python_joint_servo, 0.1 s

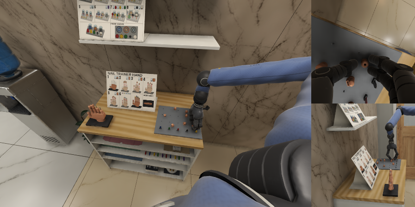R joints 107 78 -128 124 -72 -6 -31, 487 -513 34, -7 2 -100, -96 28 7, 22, tips 0 -23 176, 15 22 178, -15 21 178. Torso joints 743. Head -26 43. Camera 129 -45 743, 65 -31 -69, -43 -90 0
arm.servo_j([1.861, 1.369, -2.238, 2.157, -1.259, -0.104, -0.545])
arm.gripper.move(0.022)
arm.move_thumb(0.000, -0.023, 0.176)
arm.move_index(0.015, 0.022, 0.178)
arm.move_middle(-0.015, 0.021, 0.178)
torso.move(0.743)
head.move(-0.450, 0.756)

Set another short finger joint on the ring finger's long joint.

arm.servo_j([1.854, 1.370, -2.239, 2.156, -1.251, -0.110, -0.547])
head.move(-0.448, 0.756)
